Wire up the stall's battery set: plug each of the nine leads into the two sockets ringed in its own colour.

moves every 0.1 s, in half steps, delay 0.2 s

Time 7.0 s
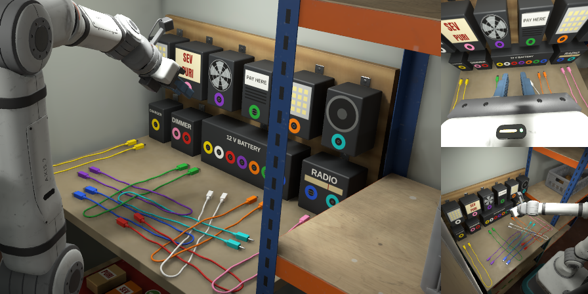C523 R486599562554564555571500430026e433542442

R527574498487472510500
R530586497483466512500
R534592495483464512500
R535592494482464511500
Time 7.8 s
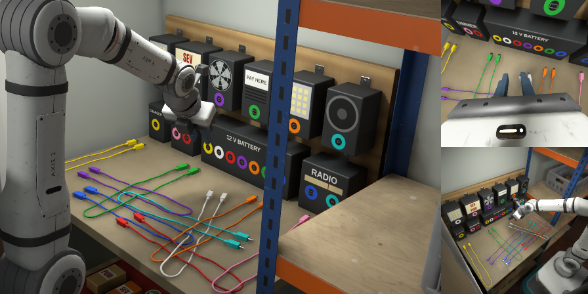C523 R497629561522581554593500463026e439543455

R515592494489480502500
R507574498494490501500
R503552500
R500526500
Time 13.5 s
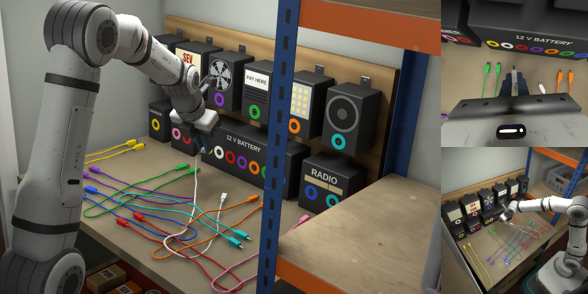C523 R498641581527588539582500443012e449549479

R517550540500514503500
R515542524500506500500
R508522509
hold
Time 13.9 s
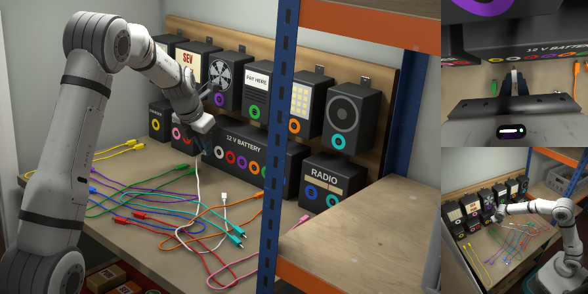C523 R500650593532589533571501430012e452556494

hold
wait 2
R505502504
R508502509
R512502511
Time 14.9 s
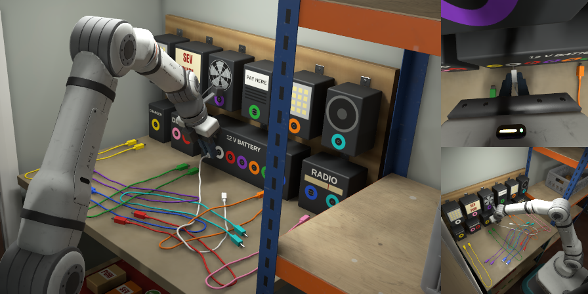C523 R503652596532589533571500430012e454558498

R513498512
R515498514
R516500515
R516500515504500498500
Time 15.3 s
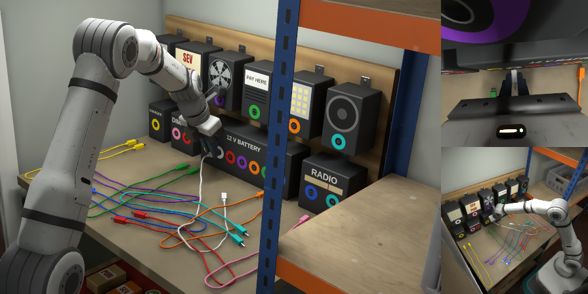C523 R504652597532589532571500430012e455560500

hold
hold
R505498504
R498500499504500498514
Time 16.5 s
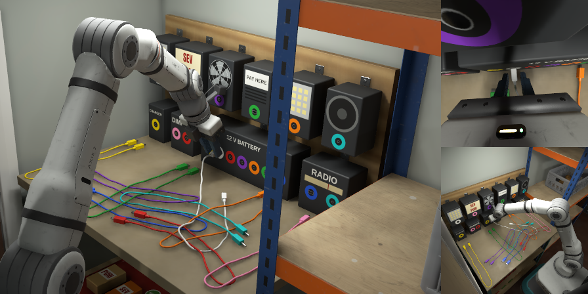C523 R504650596532589534571501430026e454559498

R548476411501506498500
R590492420500508497500
R617506428500508497500
R616512432501508498500
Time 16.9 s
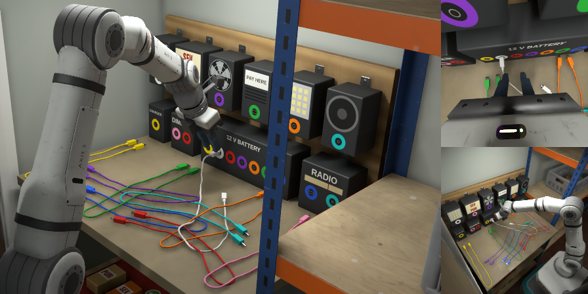C523 R505641582534588534569501428026e451551485

R601528439501508498500
R583550453500506497500
R552562471500504497500
R522556487
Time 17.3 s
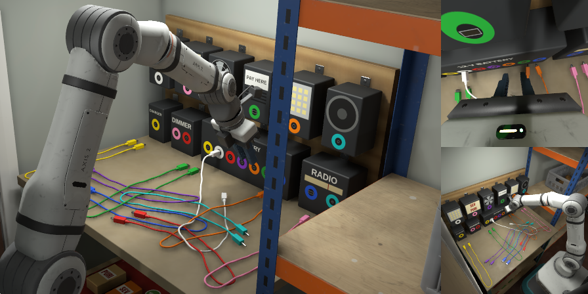C523 R528644568537587533565501424026e459551481

R504534495
hold
R500500500
hold
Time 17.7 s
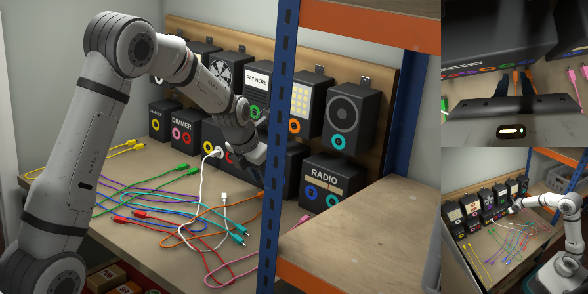C523 R535655564538587532564500423026e464554484

hold
hold
R502514501500506500500
R506528502500512500500
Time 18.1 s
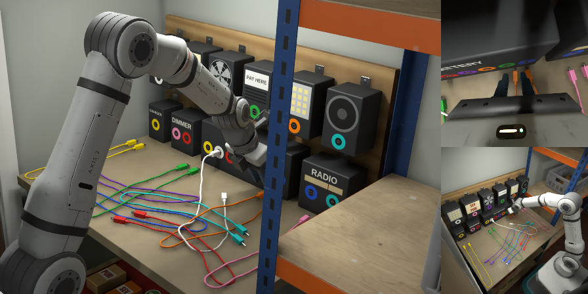C523 R535655564538587532564500423026e464554484

R506534502500510500500
R504528501500506500500
R502524501
R500520500500502500500
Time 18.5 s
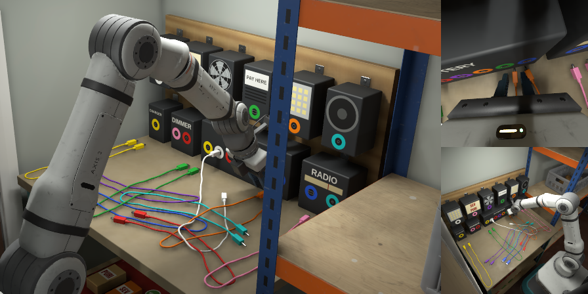C523 R536659565540587530559500420026e465556486

R500514500
hold
hold
R500502500500500500475
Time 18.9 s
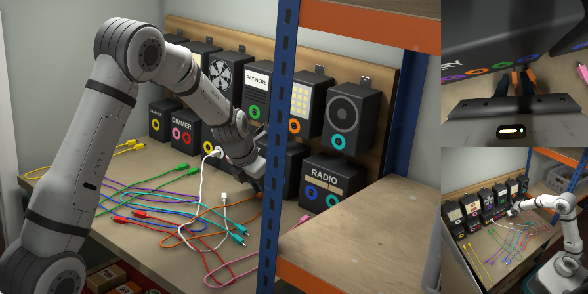C523 R536663565540587529558500419025e467557488

hold
hold
hold
hold
hold
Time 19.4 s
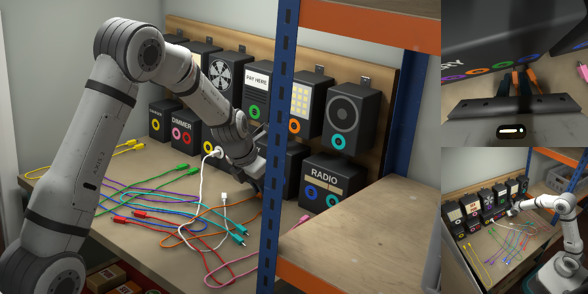C523 R536663565540587529558500419014e467557488

R501498498
R501488498
R501474498
R500456500
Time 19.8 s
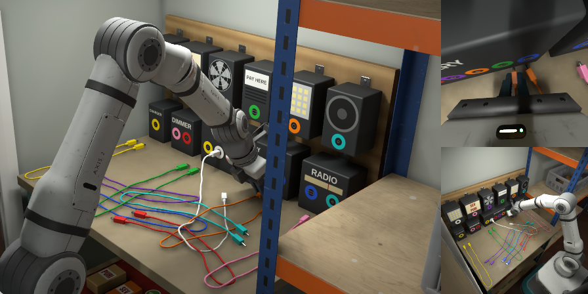C523 R536663565540587529558500419012e467557488

R500448500
R500456500
R500474500
R502488501
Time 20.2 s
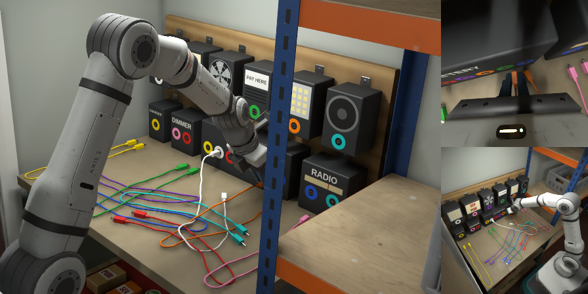C523 R536655565540587529558500419012e464555485

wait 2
R500500500
R496496502500498500500
R475482506500492500500
R452468514499486502500
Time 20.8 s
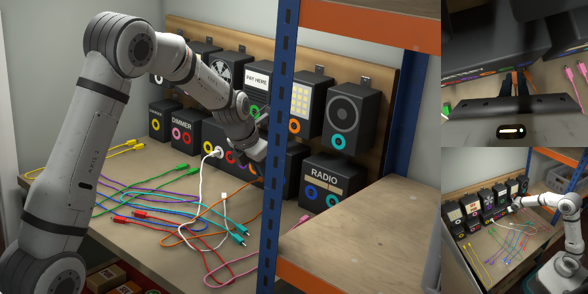C523 R536652565540587529558500419012e463554484

R435470523500478503500
R437486533499476504500
R467514533499484502500
R497534528499494502500
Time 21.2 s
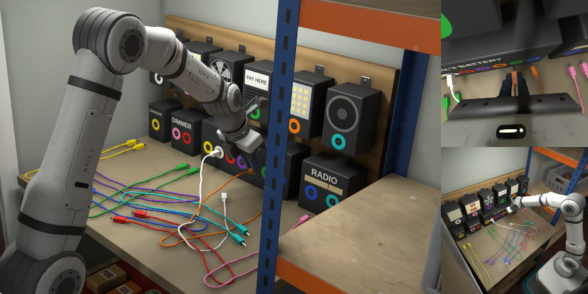C523 R528648567537587532565500424012e459552482

R509530514
R505512504
hold
hold
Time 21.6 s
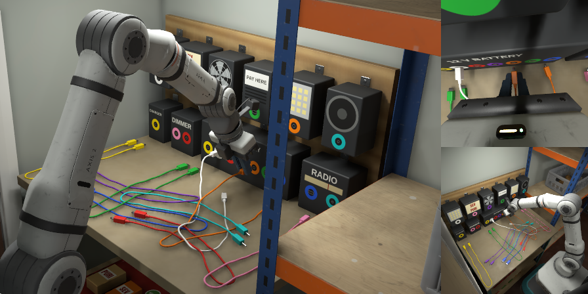C523 R524652573533588534571501429012e460554486

hold
R505498504
R511498508
R514500511
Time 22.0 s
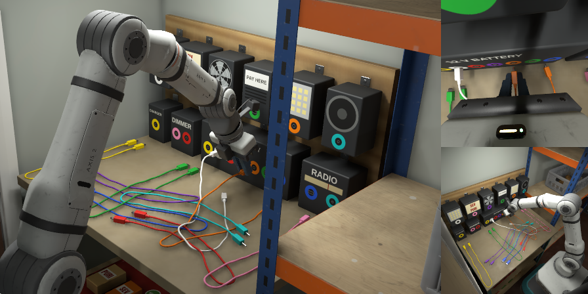C523 R524652573533588534571501429012e460554486

R512500511
R512498511
R513498512501498498500
R515500514
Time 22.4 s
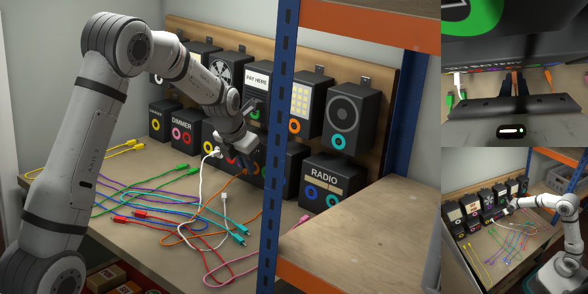C523 R526652575533588534571501429012e462555487

R516500515
hold
hold
R505500504
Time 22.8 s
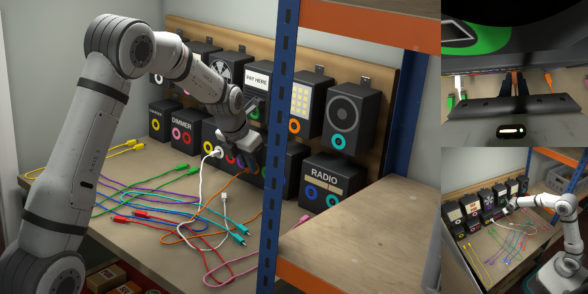C523 R528652576533588534571501430012e463556489

R501500498502500497514
R500500497
hold
hold
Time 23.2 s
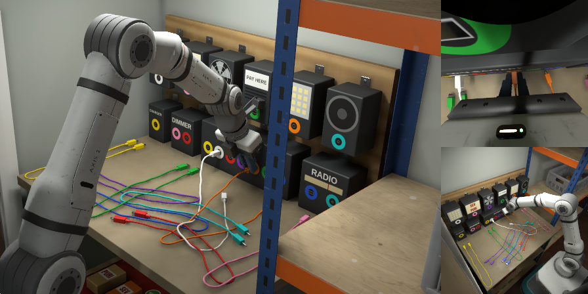C523 R528652576533588534571501430013e463556488

R497496498
R490478490
R481458478
R476448452500496500500
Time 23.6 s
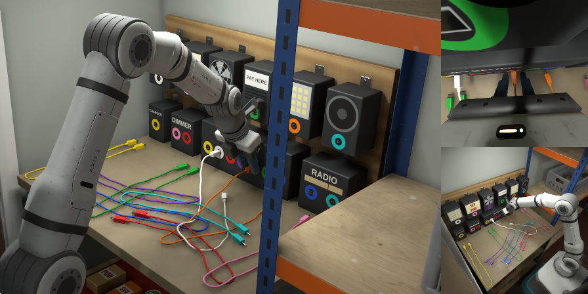C523 R528652576534588535571500430026e462555488

R485454431500490500500
R529474432501480498500
R573500447501474498500
R588536464500476500500
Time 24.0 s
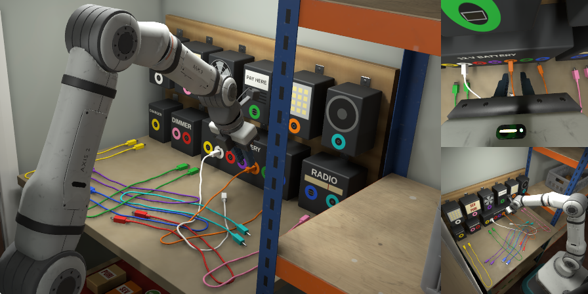C523 R524643567533587536573500432026e457550478

R570556473501480498500
R539560485501488498500
R516552492
R504530498
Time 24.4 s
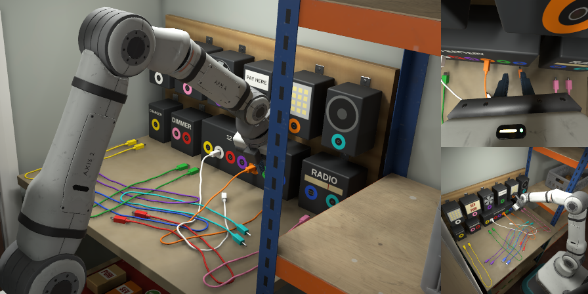C523 R538648558527587542583501445026e465552476

hold
hold
hold
R503514502500498500500
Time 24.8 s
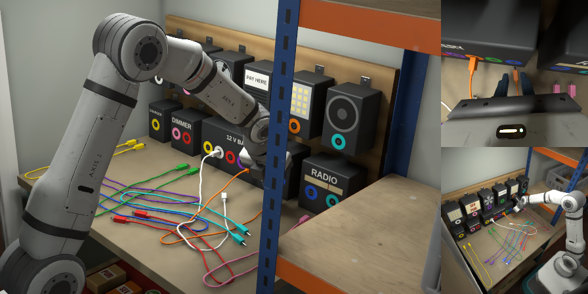C523 R541655557527587542584500446026e468554479

R508528506500496500500
R508534506
R506530505500498500500
R502524501
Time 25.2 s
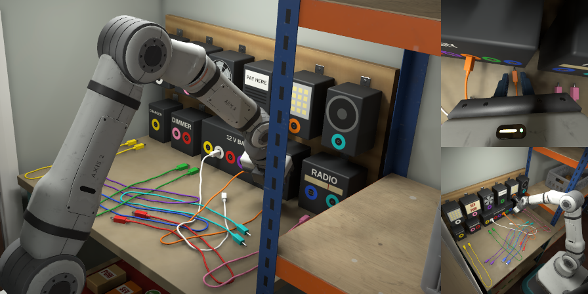C523 R542659558526587543585500448026e470555480

R502520501
R500512500
hold
hold
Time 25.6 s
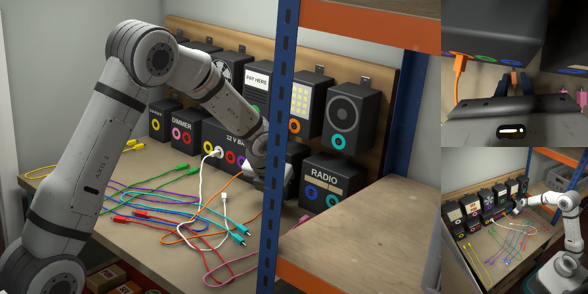C523 R542663558526587543586500448026e473557482

R498502499500500500475
hold
hold
hold
hold
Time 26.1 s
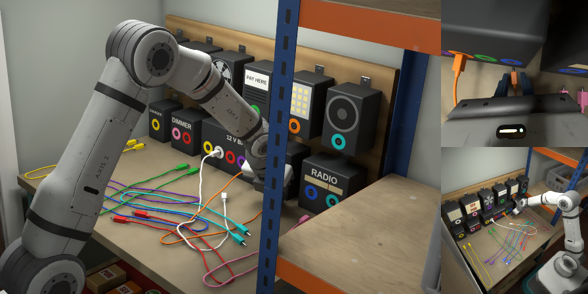C523 R542663558526586543585500448021e473557482

hold
R502500501
R502488501
R502474501
R500454500
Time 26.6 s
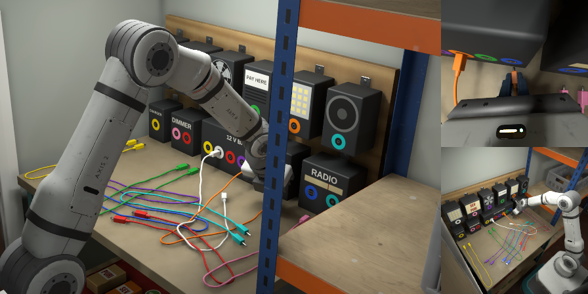C523 R542663558526586543586500448012e473557482

R500448500
R500456500
R500472500
hold
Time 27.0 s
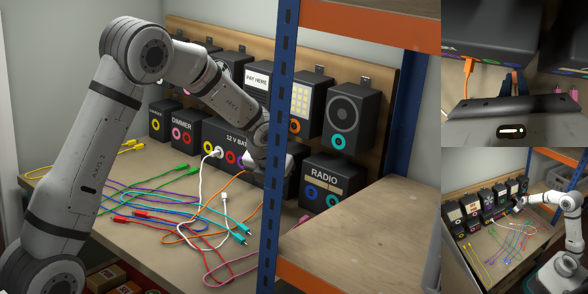C523 R542656558526587543586500448012e470555480

hold
hold
R497476490500504500500
R492446481500508500500
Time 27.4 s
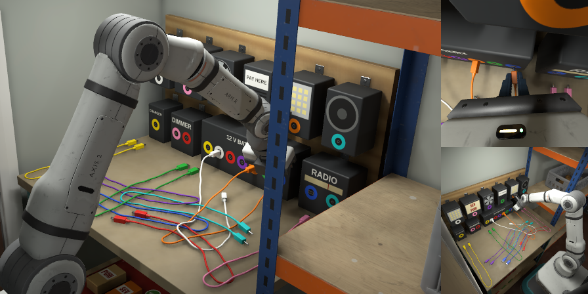C523 R542652558526587543586500448012e469554479

R486412469500514500500
R482396461499518502500
R481384458499520502500
R485384461500520500500
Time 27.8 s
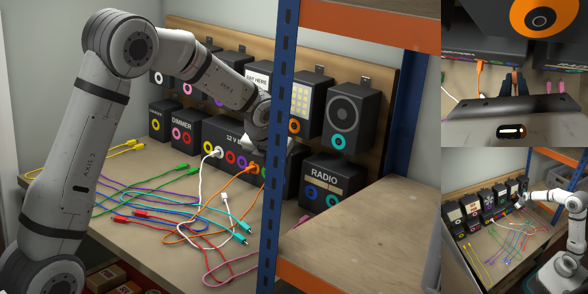C523 R541643555528586542583500444012e464550474

R502400481500520500500
R522424504500516500500
R536462525499510502500
R536492532
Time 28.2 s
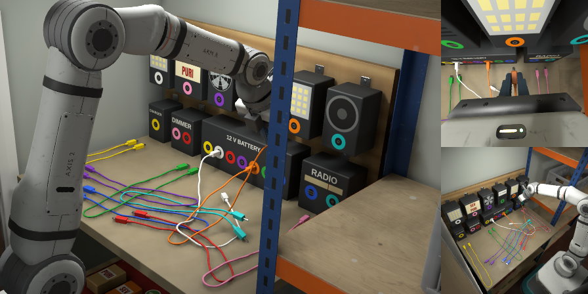C523 R538620548533587537574501433012e453545464

R523502522
R508502509
hold
hold
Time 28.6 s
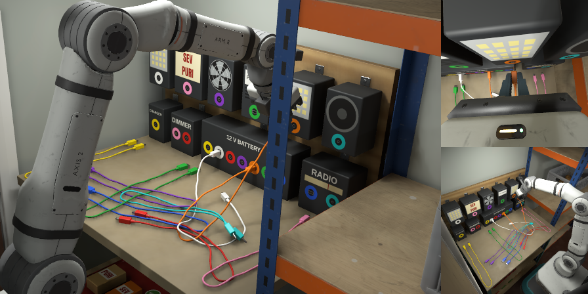C523 R545616553534587535571501429012e458548469

hold
hold
R502498504
R504498508
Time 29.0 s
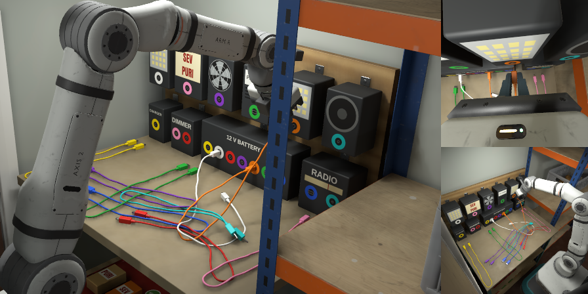C523 R545616553534587536571501429012e458548469

R504498508
R505498506
R507498508
R510500510
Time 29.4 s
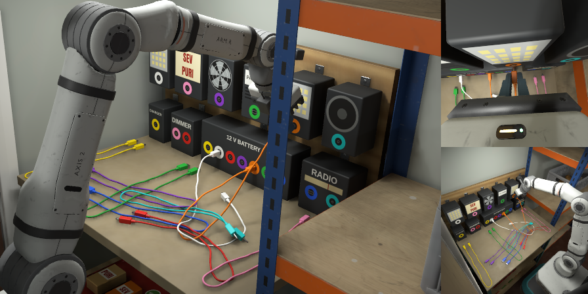C523 R545615554534587536571501429012e459548470

R512500511
R513500512
R515500514
R516500515
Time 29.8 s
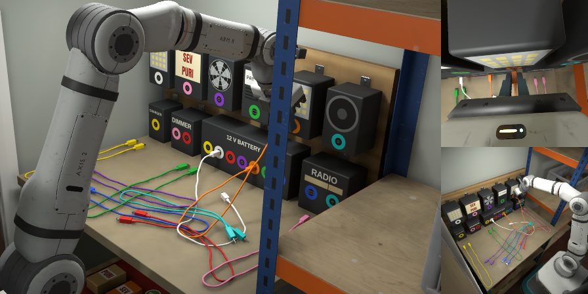C523 R547615556534587535571501429012e461549471

R513500512
hold
hold
R506500505
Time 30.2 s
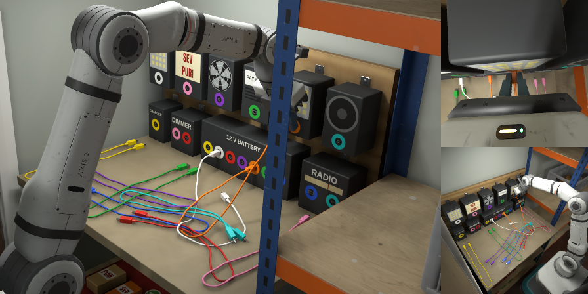C523 R547615556533588535571501430012e462550473

R500502500502500497514
R500502497
hold
R498500499
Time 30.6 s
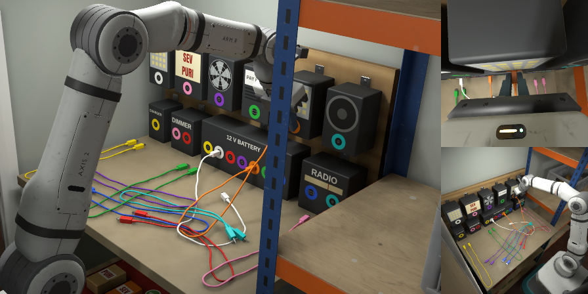C523 R547615556534587535571501430012e461549472

hold
hold
R498496496
R486478485
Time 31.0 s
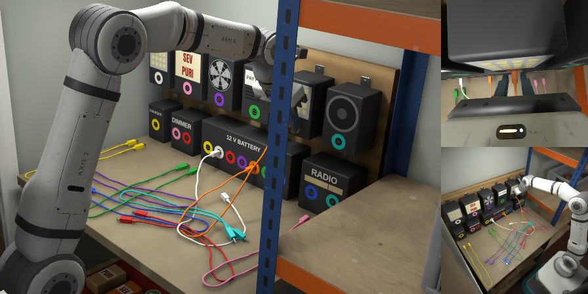C523 R547615556534587535571501430026e461549472

R469462469
R439470441500498500500
R413496422497492500500
R400520430491470506500
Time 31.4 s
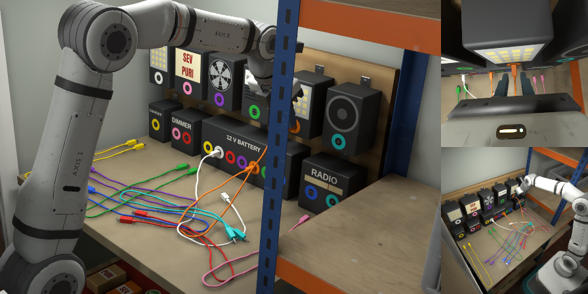C523 R543610552534587536571501430026e458547469

R402538454487448510500
R416548479483436512500
R426548492480432510500
R433548502477430508500
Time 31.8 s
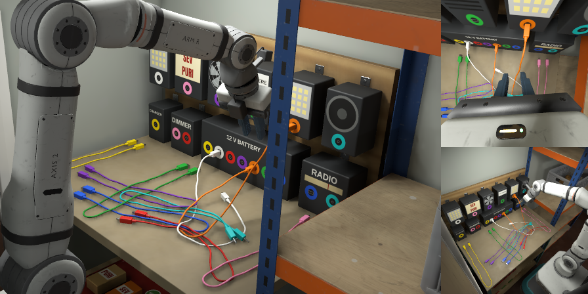C523 R524615540522590537586500449026e445543456

R442550507478428506500
R452552514478430503500
R463556522479432502500
R489566542481438498500
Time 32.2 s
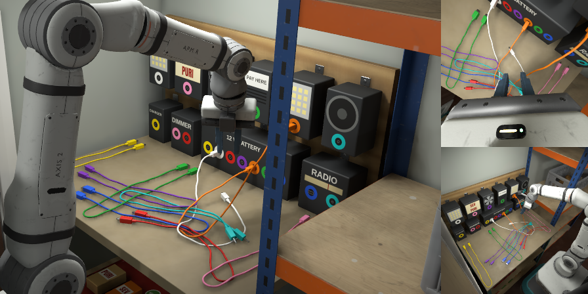C523 R511625540501596528600500497026e446544458

R517576558485448496500
R534586561490466497500
R535592549494482498500
R523582530
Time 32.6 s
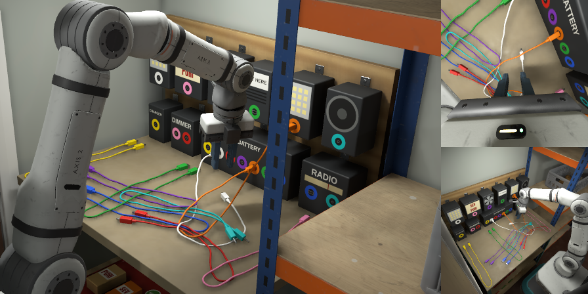C523 R510640549494599514593500537026e456548471

R510564513501498498500
R503536502
hold
hold
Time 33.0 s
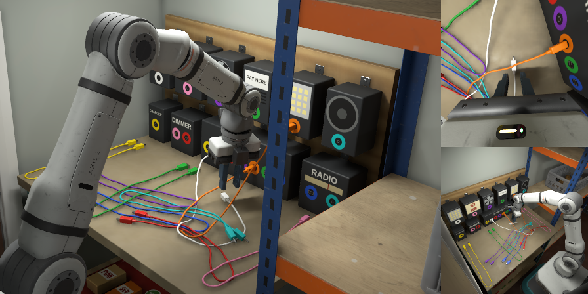C523 R514655555494599512591500542026e464554483

hold
hold
R497514508
R494526515
R492534517
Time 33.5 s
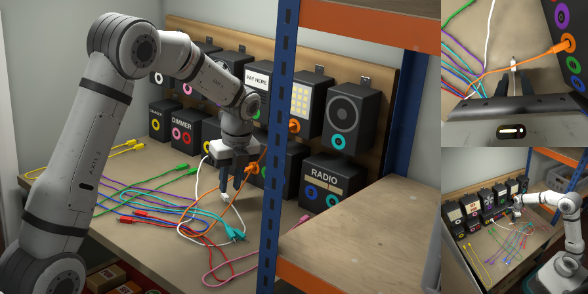C523 R514656555494599513591500542026e465554483

R494530511500502500500
R496526505
R499522502
hold
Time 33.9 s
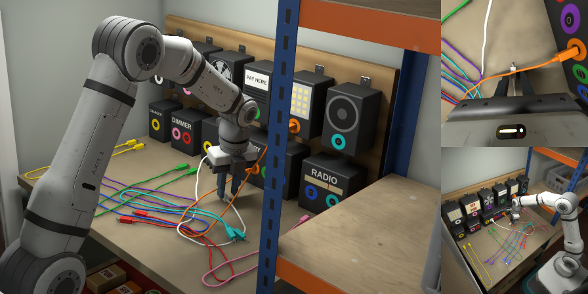C523 R513662557494599513591500541026e466556487

R500504500
R500500500500500500475
hold
hold
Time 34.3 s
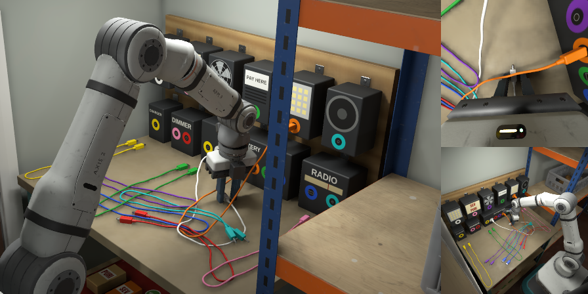C523 R513664558494599513591500541026e467557488

hold
hold
hold
R500498497
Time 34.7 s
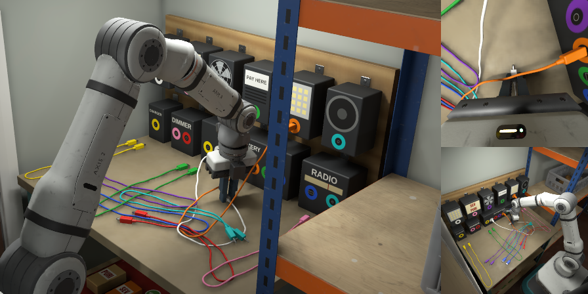C523 R513664558494599513591500541012e467557488

R505488486
R512474474
R515464466
R514462468
R508462479
